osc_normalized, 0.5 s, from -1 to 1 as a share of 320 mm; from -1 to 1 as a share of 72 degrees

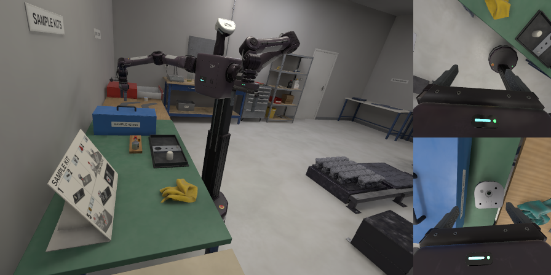R 361 -704 223, -1 1 -100, -26 -97 -1, 110. L 332 417 446, 0 0 -100, 0 -100 0, 110. Base. Camera 1197 913 661, -72 -58 -38, -66 74 14

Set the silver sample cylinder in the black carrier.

[-0.019, -0.039, -0.142, 0.000, 0.000, -0.010, -1.00, 0.000, 0.001, 0.000, 0.000, 0.000, 0.000, -1.00, 0.000, 0.000, 0.000]
